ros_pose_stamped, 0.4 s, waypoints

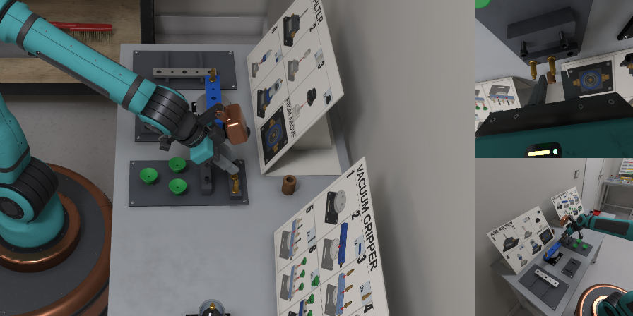R 563 -193 71, 68 -4 -73, 6 100 0, 28. Camera 343 -1339 1370, 13 66 -74, 99 -12 7
pose: {position: {x: 0.5630, y: -0.1932, z: 0.0707}, orientation: {x: 0.025, y: 0.931, z: -0.011, w: 0.364}}
gripper: {position: 0.0285}

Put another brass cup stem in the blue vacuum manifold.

pose: {position: {x: 0.5729, y: -0.1943, z: 0.0423}, orientation: {x: 0.023, y: 0.931, z: -0.006, w: 0.364}}
